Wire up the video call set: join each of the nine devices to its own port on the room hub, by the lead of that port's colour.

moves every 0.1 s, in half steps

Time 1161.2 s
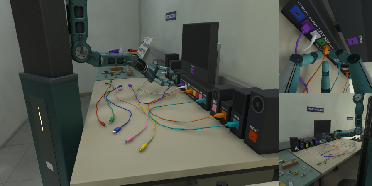C517 R542567509590538480503448414020t500482652i516509652m484509652e434522475

R493498450522528516500
R493498450521528514500
R493500450521526514500
R494502452521526514500
R494504452521528514500
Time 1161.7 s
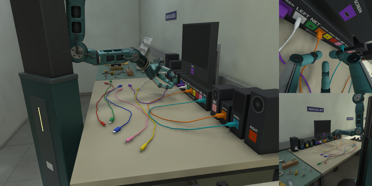C517 R540567496577555469487465407020t500482652i516509652m484509652e431522475

R494506454520528517500
R496508457519524515500
R496508462515522512500
R495508469512518510500
R495504478510514506500
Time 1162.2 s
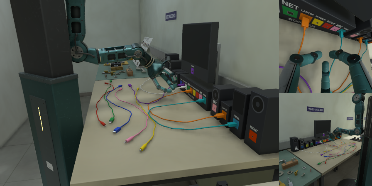C517 R538568486563568464472477407020t500482652i516509652m484509652e432522477

R496504488506508504500
hold
hold
hold
B500500497
B499500487
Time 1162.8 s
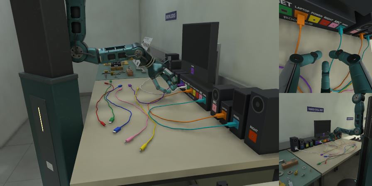C517 R538569483560571463467479408020t500482652i516509652m484509652e432522478

B497500471
R501502497 B495500456
B494500444
B494500434
R499502498 B493500427
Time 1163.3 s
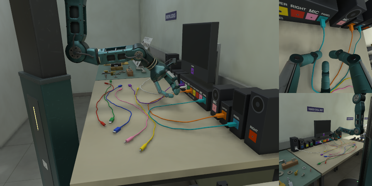C517 R538569463553571454453479414020t500482652i516509652m484509652e433522475

B493501424
R500502500 B493501424
B493501428
B493500435
B494500444
